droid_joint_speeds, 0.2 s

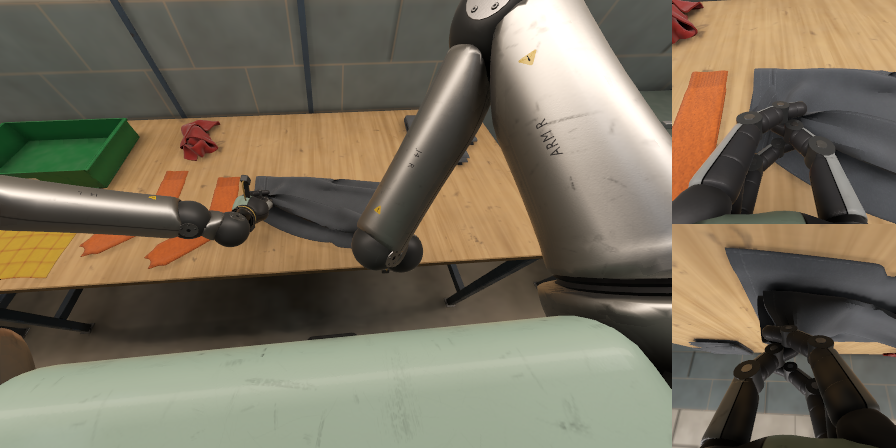R joints 114 -2 -140 141 -79 -47 147, 455 -150 98, 71 -7 -70, 2 100 -8, 0, tips 0 8 140, 23 -13 139, 0 20 152, -23 -14 139. L joints 97 46 -135 123 -7 -61 -153, 588 185 73, 82 -6 -57, -13 -99 -8, 0, tips 0 -7 141, 23 14 139, 0 -19 153, -23 14 138. Torso joints 707. Base. Head -5 57. Camera 124 -4 620, 54 -5 -84, -9 -100 0

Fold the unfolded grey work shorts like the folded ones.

[-0.33, -0.81, -0.39, -0.12, -0.37, -0.13, 1.11, 1.00, 0.000, 0.000, 0.000, 0.000, 0.000, 0.000, 0.000, 0.000, 0.000, 0.000, 0.000, 0.000, -0.03, -0.27, -0.73, -0.05, 1.72, -0.24, -1.01, 1.00, 0.000, 0.000, 0.000, 0.000, 0.000, 0.000, 0.000, 0.000, 0.000, 0.000, 0.000, 0.000, 0.000, 0.000, 0.000, 0.00, 0.00, 0.00]
